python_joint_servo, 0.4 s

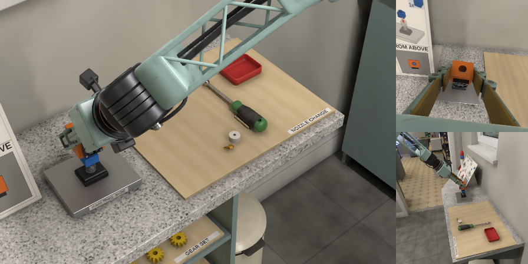R joints 38 51 83 116 -38 105, 726 -787 149, -4 -67 -74, -100 6 0, 55. Torso joints 146. Base. Camera 1123 78 1053, -44 -56 -70, -78 62 -1
arm.servo_j([0.668, 0.886, 1.445, 2.024, -0.662, 1.836])
arm.gripper.move(0.055)
torso.move(0.146)
base.move(0.000, 0.000, 0.000)

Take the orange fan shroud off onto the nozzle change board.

arm.servo_j([0.696, 0.857, 1.522, 1.909, -0.628, 1.934])
arm.gripper.move(0.045)
